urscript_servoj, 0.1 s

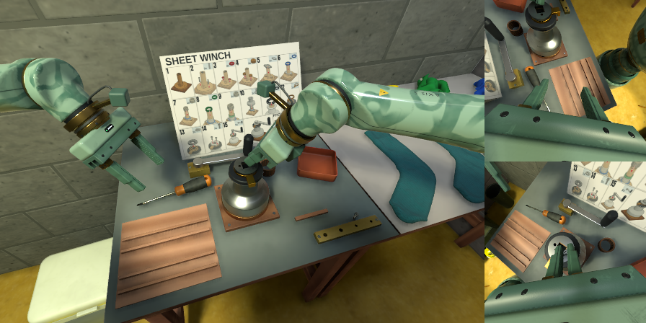R joints 100 27 -94 100 -111 60 -8, 534 21 944, 21 53 -82, 92 -39 -1, 10. L joints 122 62 -120 105 -69 72 -92, 467 227 951, -9 -57 -82, -99 17 0, 63. Torso joints 260. Base. Head 6 46. Camera 180 8 1296, 70 7 -72, 10 -100 0
servoj([1.7537, 0.4718, -1.6329, 1.7540, -1.9401, 1.0500, -0.1404]) # right
rq_move(232) # right
servoj([2.1274, 1.0782, -2.0923, 1.8374, -1.2080, 1.2629, -1.6102]) # left
rq_move(109) # left
set_torso([0.260])
set_base([0.000, 0.000, 0.0000])
set_head([0.0996, 0.7969])

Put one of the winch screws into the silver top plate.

servoj([1.7547, 0.4722, -1.6327, 1.7555, -1.9396, 1.0510, -0.1395]) # right
rq_move(197) # right
set_head([0.1021, 0.7975])
